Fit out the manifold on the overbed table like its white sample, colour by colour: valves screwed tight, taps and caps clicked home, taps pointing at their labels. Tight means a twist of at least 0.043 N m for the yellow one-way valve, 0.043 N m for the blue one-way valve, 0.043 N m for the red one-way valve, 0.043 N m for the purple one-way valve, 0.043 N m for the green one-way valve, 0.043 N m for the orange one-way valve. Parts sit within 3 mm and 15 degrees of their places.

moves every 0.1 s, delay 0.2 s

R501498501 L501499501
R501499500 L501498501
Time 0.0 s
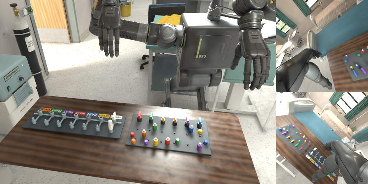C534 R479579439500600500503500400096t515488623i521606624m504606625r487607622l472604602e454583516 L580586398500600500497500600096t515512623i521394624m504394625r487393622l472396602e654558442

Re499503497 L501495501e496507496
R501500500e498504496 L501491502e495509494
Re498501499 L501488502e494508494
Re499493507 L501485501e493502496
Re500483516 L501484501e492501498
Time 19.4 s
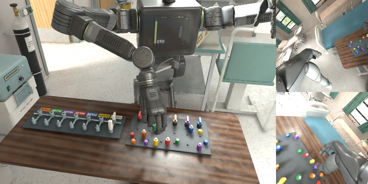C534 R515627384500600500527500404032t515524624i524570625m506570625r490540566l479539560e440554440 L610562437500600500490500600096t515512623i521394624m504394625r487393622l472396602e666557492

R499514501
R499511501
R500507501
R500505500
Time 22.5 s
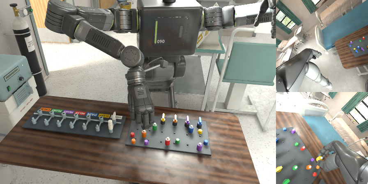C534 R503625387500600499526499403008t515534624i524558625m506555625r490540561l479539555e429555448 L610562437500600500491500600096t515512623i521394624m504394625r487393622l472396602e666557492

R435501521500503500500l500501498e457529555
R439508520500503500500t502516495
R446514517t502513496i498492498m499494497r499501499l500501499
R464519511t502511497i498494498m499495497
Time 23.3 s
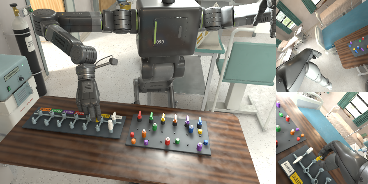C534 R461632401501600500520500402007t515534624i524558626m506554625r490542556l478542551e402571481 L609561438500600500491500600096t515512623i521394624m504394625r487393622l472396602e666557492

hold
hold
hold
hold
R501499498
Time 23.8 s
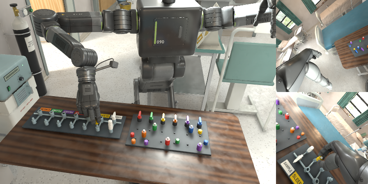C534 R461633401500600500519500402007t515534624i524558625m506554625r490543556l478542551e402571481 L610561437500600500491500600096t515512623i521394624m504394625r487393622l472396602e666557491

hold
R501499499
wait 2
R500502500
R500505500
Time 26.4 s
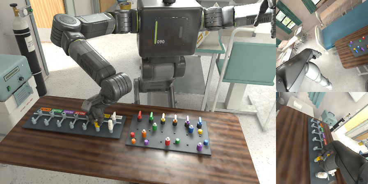C534 R462637400500600500442500581006t514535624i524557625m506555626r490543556l478542551e436566439 L610561437500600500491500600096t515512623i521394624m504394625r487393622l472396602e666557492

R498501500500565500500
R498501500500565500500
R498501500500564499500t504516495i498490496m500494498e471504522
R498501501499565499500
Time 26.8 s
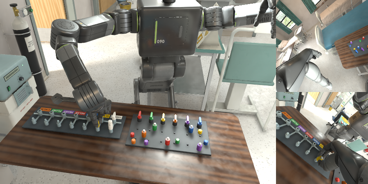C534 R462637400499600500523500597006t515535624i524558625m505554625r490543556l478542551e431571442 L610562437500600500490500600096t515512623i521394624m504394625r487393622l472396602e666557492

R499501501499564500500
R499501501500565500500
R499500501500552499500
R499500501500529499500
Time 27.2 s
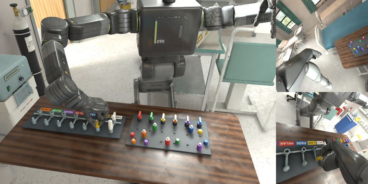C534 R462637400499600500588501547006t515535624i524557625m506554625r490543556l478542551e418571455 L610562437500600500491500600096t515512623i521394624m504394625r487393622l472396602e666557492

R500500502500510499500
hold
R500500501
Rt503513496i498492497m500496498
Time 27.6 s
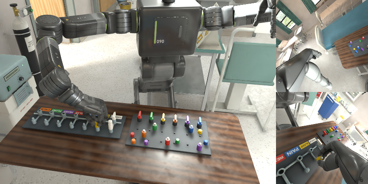C534 R462637400500600500597500523006t515535624i524557625m506554625r490543556l478542551e413572460 L610562437500600500490500600096t515512623i521394624m504394625r487393622l472396602e666557492

R500500502500501500500t501504499i499497499m500499499
Rt500499500i500501500m500501500
Rt500499500m500501500
R500499501500495500500t500498500i500502500m500502500
R499496501500475500500t501498500i500503500m500503500
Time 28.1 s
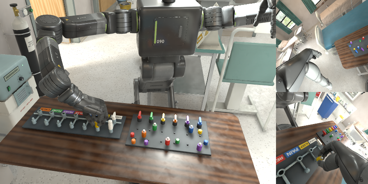C534 R462637400500600500598500522009t514533624i524559625m506555625r490543556l478542551e413572461 L610562437500600500491500600096t515512623i521394624m504394625r487393622l472396602e666557492

R499492500500454500500t501495500i500506500m500508500r500499501l500499501
R500491500500440500500i500506500m500511500r500499502
R501492499500436500500i500504500m501510499r500498506l501498505
R501495500500436501500t500499500i499501500m501504500r500499504l501499504
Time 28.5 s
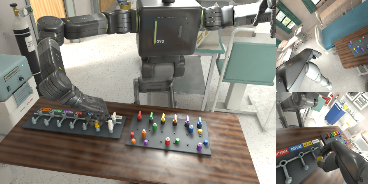C534 R461636400500600500587500549016t515530624i524562625m506560626r490543556l478541551e417572455 L609561437500600500491500600096t515512623i521394624m504394625r487393622l472396602e666557492

R501497500500436501500m501499500r500499507e533493474
R501498501500436501500l501499503e528485481
R501498501500435501500r500499503e523479487
R501498501500436500500r500500502l500499502
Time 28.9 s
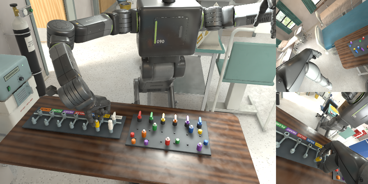C534 R461634400500600500511500599024t515527624i524566625m507567625r490541563l479540556e433569441 L610562437500600500491500600096t515512623i521394624m504394625r487393622l472396602e666557491

R501498501500435500500l500500502
R500499501500437500500
R500499501500436500500e490485510
R500499502500436500500
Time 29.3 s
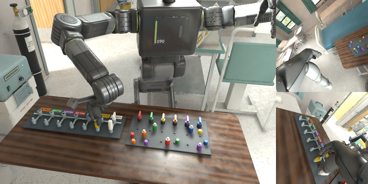C534 R462634400500600500432500573023t515527624i523565625m507566625r490540566l479539559e436563440 L610562437500600500491500600096t515512623i521394624m504394625r487393622l472396602e666557492

R500499502500437500500
R499499502500437500500
R499498501500437500500
R499499502500436500500e458507540
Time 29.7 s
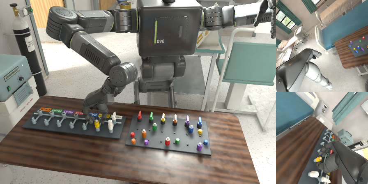C534 R462634400500600500400500497023t515527624i523565625m507566625r490541566l479539559e428559447 L610562437500600500491500600096t515512623i521394624m504394625r487393622l472396602e666557492

R500499502500436499500e454518548
R499501502500436499500e453528555
R498501500499437500500
R498505500499442500500
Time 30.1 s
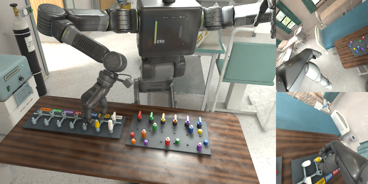C534 R462634401500600501436501423023t515527624i523565625m507566625r490541566l479539559e412564464 L610562437500600500491500600096t515512623i521394624m504394625r487393622l472396602e666557492

R499507499499447500500
R499506498499459499500
R499503498499477499500
R499501498
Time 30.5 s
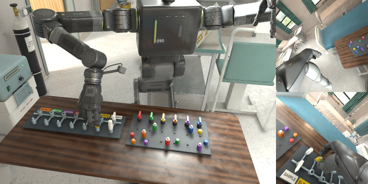C534 R462636401499600500507500400023t515527624i523565625m507566625r490541566l479539559e403571479 L609561438500600500491500600096t515512623i521394624m504394625r487393622l472396602e666557492

hold
hold
Rt500502500i500498500m500498500
R500500501500501500500t500505500i500496500m500495500
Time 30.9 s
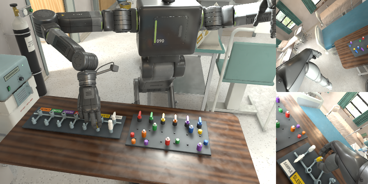C534 R462637400500600499520499402023t515527624i523565625m507566625r490541566l479539559e403572480 L610561437500600500491500600096t515512623i521394624m504394625r487393622l472396602e666557492

Ri500496500
Rt500504500i500495500m500495500
Rt500504500i500495500m500495500
R500500500501504500500t500504500i500495500m500495500e500503497
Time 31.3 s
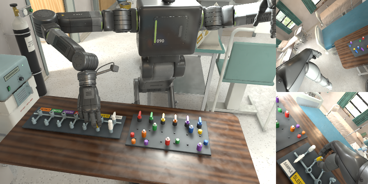C534 R461637400500600499519499402014t515532624i523561625m507561625r490541566l479539559e403572480 L610561437500600500491500600096t515512623i521394624m504394625r487393622l472396602e666557492

R500500500501519500500t500499500i500495500m500495500e503508491 Le500502499
R500500500501537500500t500506498i500498499m499498499r500500499
R501500500500551500500t501513496i499495498m499496497r500500497l500501498
R501500500500559500500t502518494i498493497m499493496l501500497
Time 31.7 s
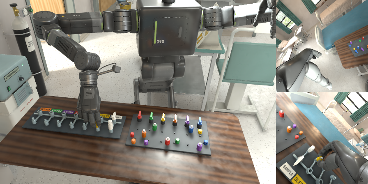C534 R461637400500600500504500400011t515532625i524558626m507557626r490541566l479539559e403573479 L610562437500600500491500600096t515512623i521394624m504394625r487393622l472396602e666557492

R501500499500563501500i498493497r500500497l501501497
R500500499500564501500i498492497m500492497r500500497l501501498e537494446
R500499499500564501500m500493497r500500497l500500498
R500500499500565501500r500500497l500500498e541491456
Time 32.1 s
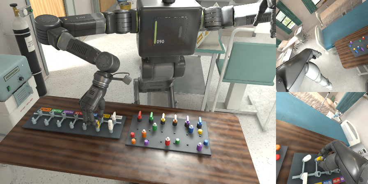C534 R462637400501600500426501432008t514534624i523557625m506557625r490541562l479540556e414572459 L610561437500600500491500600096t515512623i521394624m504394625r487393622l472396602e666557491

R500500500501565501500t503517494r500500497l500500498e541483462
R500500500501564501500e541475468
R499500500501564501500r500501497l500501498e534481476
R499499500500564500500e527489482
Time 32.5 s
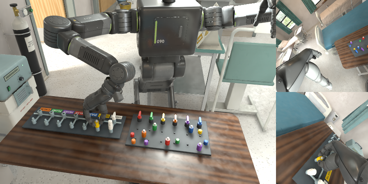C534 R462637400500600500400500500007t514535624i523557625m506557625r490540559l479540554e425569447 L610562437500600500490500600096t515512623i521394624m504394625r487393622l472396602e666557492

R499500500500564500500
R499499500500565500500r499501499l500501499
R499500500500564500500
R499500500500564500500
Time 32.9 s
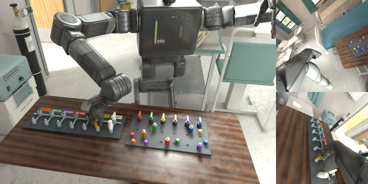C534 R462637400499600500434500575007t514535624i524557625m506557625r490541557l478541552e436564440 L610562437500600500491500600096t515512623i521394624m504394625r487393622l472396602e666557492

R499500501500564499500
R499500501499564499500e476506516
R499500501499564500500
R499499501500564500500
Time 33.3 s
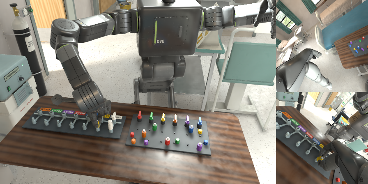C534 R462637400500600500523500597007t515535624i524558625m506557625r490542556l478542551e431570442 L610562437500600500490500600096t515512623i521394624m504394625r487393622l472396602e666557492

R499499501500564499500
R499500501499564499500
R500499501499552500500
R500499501499530500500
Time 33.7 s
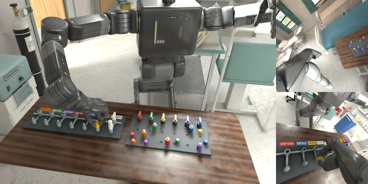C534 R461637400500600501588500547007t515535624i524558625m506557625r490542556l478542551e418571454 L610562437500600500491500600096t515512623i521394624m504394625r487393622l472396602e666557491

hold
Rt504516495i498491497m499492496r500501499
hold
hold
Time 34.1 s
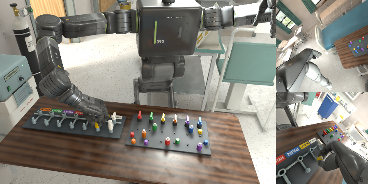C534 R461637400500600501597500522007t515535624i524558625m506557625r490542556l478542551e413571460 L610561437500600500490500600096t515512623i521394624m504394625r487393622l472396602e666557492

hold
hold
R500500502
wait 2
R500499501t502512496i499493497m500495498
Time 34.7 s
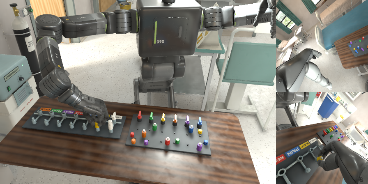C534 R461637400500600500597500523007t515535624i523558625m506556625r490543556l478542551e413571461 L610562437500600500491500600096t515512623i521394624m504394625r487393622l472396602e666557491

R500499501500501500500t501504499i500498499m500498499
Rt500499500i500501500m500501500
R500498501500496500500t500499500i500501500m500501500
R500495501500475500500t500498500i499502500m500502500
R499492500500453500500t500498500i500502500m500502500
R500491499500440500500t500495500i500506500m500506499r500499501l500499501
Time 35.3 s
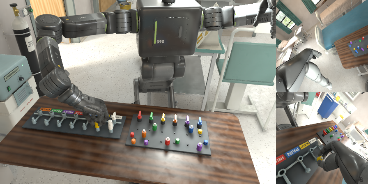C534 R461637400500600500597500526011t515533624i524560626m506559625r490543556l478542551e414571459 L610561437500600500491500600096t515512623i521394624m504394625r487393622l472396602e666557491

R501493499500436500500m500507499r500497503l500500503e539495462
R502495500500436500500m501506500r500498506l500499503e538494466
R501497501500436501500m501502501r500499504l501498506e533492474
R501498501500436501500r500500503
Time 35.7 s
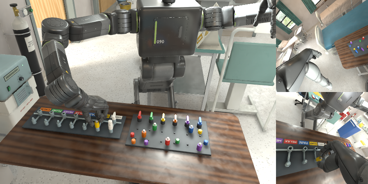C534 R461635400500600500551500586022t515528624i523565625m506566625r490540558l478541553e428570445 L610562437500600500491500600096t515512623i521394624m504394625r487393622l472396602e666557491

R501499501500435501500m500499500r500500502l500500503e522484487
R501499501500435500500r500500502l500500502
R500499501500436500500r500500502e507481499
R500499502500436500500r500500502
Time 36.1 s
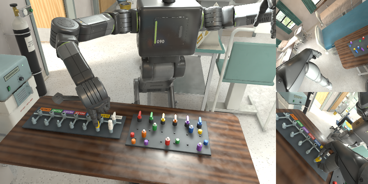C534 R462634400500600500468500595023t515528624i523566625m506566625r490540563l478540558e436565439 L610562437500600500491500600096t515512623i521394624m504394625r487393622l472396602e666557491

R500499502500436500500r500500502l501500501
R500499502500437500500r500500502
R500499501500436500500
R499499501500436500500
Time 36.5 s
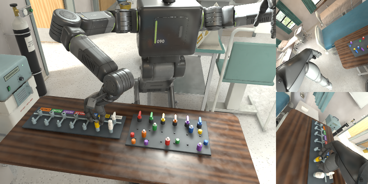C534 R462634400500600500408500539023t515528624i523566625m506566625r490540565l479539559e433560442 L610562437500600500491500600096t515512623i521394624m504394625r487393622l472396602e666557492

R499499502500437500500
R499499502499437500500e458508540
R500499502499436500500e453522548
R499501501500436500500
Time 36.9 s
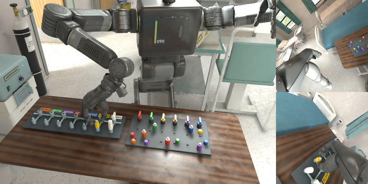C534 R462634400500600500410500456023t515528624i523566625m506566625r490540566l479539560e420560454 L610562437500600500491500600096t515512623i521394624m504394625r487393622l472396602e666557492

R498502500500437500500
R498505500500442500500
R499506499499447499500
R499506498499459499500
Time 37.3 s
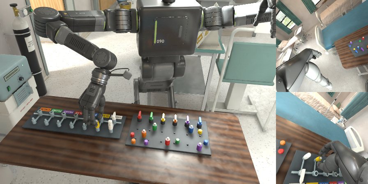C534 R462635401500600501473501404023t515528624i523566625m506566625r490540566l479539560e406568473 L609561437500600500491500600096t515512623i521394624m504394625r487393622l472396602e666557492

R499503498499477499500
hold
hold
hold
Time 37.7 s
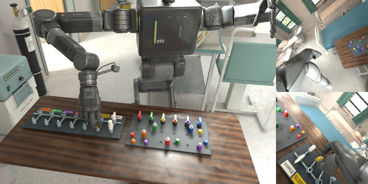C534 R462637401500600499520499402023t515528624i523566625m506566625r490540566l479539560e403571480 L609561437500600500491500600096t515512623i521394624m504394625r487393622l472396602e666557492

R499500500t500505500i500495500m500495500
R499500500500501500500
Ri500494500m500495500
R500500500500500500500t500504500i500494500m500495500
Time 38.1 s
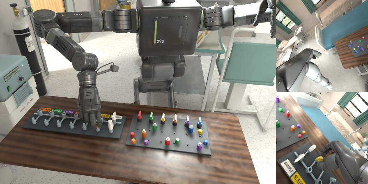C534 R461637401500600499519499402016t515531624i524562626m506562625r490540566l479539560e403572480 L610561437500600500491500600096t515512623i521394624m504394625r487393622l472396602e666557492

Rt500504500i500494500m500495500
R500500500500504500500t500499500i500499500m500495500
R500500500501520500500t501502500i500497499m500499500e503505490 Le500500500
R501500500501537500500t501509497i499494498m500497498r500500499l500500499
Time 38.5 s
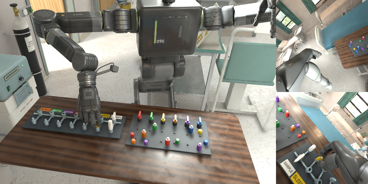C534 R461637400500600499519499402010t515533625i524558626m506558626r490540566l479539560e403572480 L610561437500600500491500600096t515512623i521394624m504394625r487393622l472396602e666557492

R501500500500550500500t502517494i498490496m499494496r500500497l500500497
R501500500500558500500t503520492i497488495m499491495
R500500499500562500500t503519493r500500497l501500497
R500499499500564501500i498489496r500500497l501501498
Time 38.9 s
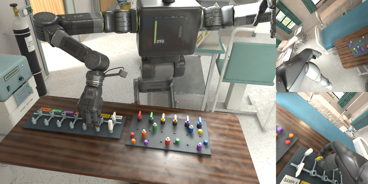C534 R461638401501600500460500408007t514535624i524557625m506557624r490540563l479539557e408572469 L610561437500600500491500600096t515512623i521394624m504394625r487393622l472396602e666557492

R500499499500564501500m500493497l501501498e539495451
R500499500501564501500r500500497l500500498
R500500500501564500500e539485464
R499500500501564500500t504520493r500501497l500500498e539476469
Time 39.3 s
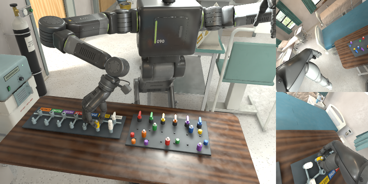C534 R462638401500600499405500469007t514535624i525556625m506556625r490540560l479540555e422571450 L610561437500600500491500600096t515512623i521394624m504394625r487393622l472396602e666557492

R499499500500564501500e533481477
R499499500500564500500e523496484
R499499500500564500500t505519493r500501498l500501498e518499488
R498499500500564499500
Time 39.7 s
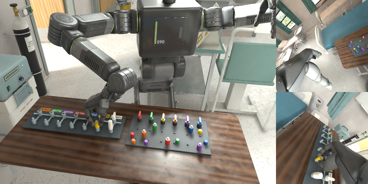C534 R462638400499600500409499541006t513535624i525556625m506557625r490541558l479540553e432565442 L610562437500600500491500600096t515512623i521394624m504394625r487393622l472396602e666557491

R499499501500564500500
R499499501500564499500r499502499l500501499
R498499501500564499500e484508509
R498499501499564499500
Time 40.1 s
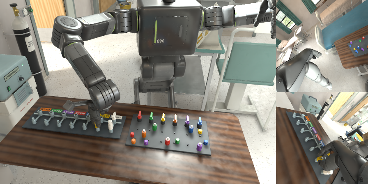C534 R462638400499600500481499598006t514535624i525556625m506556625r490542556l478541551e436568439 L610562437500600500490500600096t515512623i521394624m504394625r487393622l472396602e666557492

R499499501499565500500
R499499501499565500500
R499499501500564499500
R499499501499564499500t508519493m499491496
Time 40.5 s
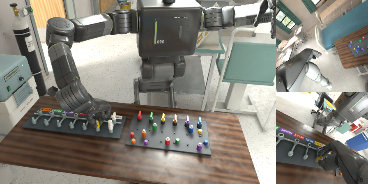C534 R462638400499600501553500585006t512535624i525556625m506557625r490543556l478542551e429569444 L610562437500600500491500600096t515512623i521394624m504394625r487393622l472396602e666557492

R500499501499552499500
R501498501499530499500t513518494
R501498500t515518494m500489495
hold
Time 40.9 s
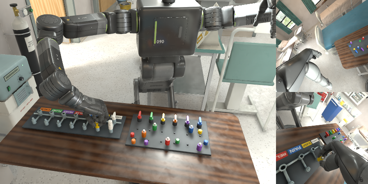C534 R461638401500600501597500525003t507537623i524553624m505558625r490543556l478542551e414571460 L609561437500600500491500600096t515512623i521394624m504394625r487393622l472396602e666557492

hold
R501498500499501500500t513514496i498495498m500491496
Rt505505499i499498499m500497499
Rt500499500i500501500m500501500
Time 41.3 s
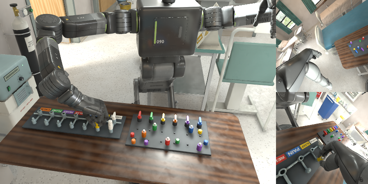C534 R461638401501600501597499523003t507537623i525553624m506558625r490543556l478542551e413571460 L609561437500600500491500600096t515512623i521394624m504394625r487393622l472396602e666557492

R501496500t500499500i500502500
R502488500500499500500t501498500i500502500m500501500
R505478500500495500500t501498500i500502500m500502500
R517473503500479501500t502495500i500507500m500505500r500499501l500499501
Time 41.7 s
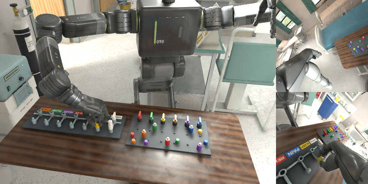C534 R461637401501600500597499523009t507534623i525556625m506560626r490543556l478542551e413570461 L609561437500600500491500600096t515512623i521394624m504394625r487393622l472396602e666557492

R530474506500462501500t504493501i500510501m500506500r500499502
R542482508500448500500t505494501i499508501r500498506l501498505e540488458
R547491509500442500500t505497501r500499504l501499504e548489456
R548498509500441500500i499502500r501497504l501499506
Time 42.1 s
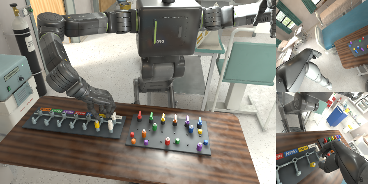C534 R471627402500600500579500561022t511528624i525565625m506566626r490541558l478540553e421566451 L609561437500600500490500600096t515512623i521394624m504394625r487393622l472396602e666557492

R548500510500440500500r500498503
R547499510500440500500t501500500r500499503l501499504
R547499510500440500500l500500502e559493472
R548499510500440500500r500500502e562485477
